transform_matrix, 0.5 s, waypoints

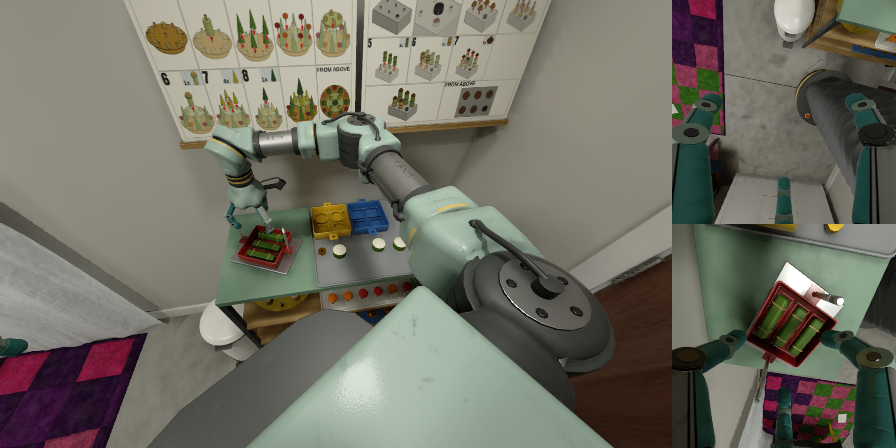R 580 -153 148, 3 -1 -100, -63 78 -3, 93, tips 0 -55 147, 47 27 147, -47 27 146. L 369 289 336, 0 0 -100, 19 -98 0, 142, tips 0 82 147, 71 -41 147, -71 -41 147. Base. Head -39 48. Camera 88 -48 634, 52 -42 -74, -63 -78 0
right matrix: -0.775 -0.631 0.032 0.580 -0.632 0.775 -0.010 -0.153 -0.019 -0.028 -0.999 0.148; gripper: 0.093; thumb: 0.000 -0.055 0.147; index: 0.047 0.027 0.147; middle: -0.047 0.027 0.146
left matrix: 0.982 0.188 -0.002 0.369 0.188 -0.982 -0.004 0.289 -0.003 0.003 -1.000 0.336; gripper: 0.142; thumb: 0.000 0.082 0.147; index: 0.071 -0.041 0.147; middle: -0.071 -0.041 0.147
base: 0.000 0.000 0.000
head: -0.684 0.837

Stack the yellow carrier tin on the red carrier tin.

right matrix: -0.545 -0.822 0.164 0.546 -0.838 0.537 -0.094 -0.259 -0.011 -0.189 -0.982 0.151; gripper: 0.097; thumb: 0.000 -0.057 0.146; index: 0.049 0.028 0.147; middle: -0.049 0.029 0.146
left matrix: 0.983 0.181 -0.003 0.369 0.181 -0.983 -0.003 0.289 -0.004 0.002 -1.000 0.336
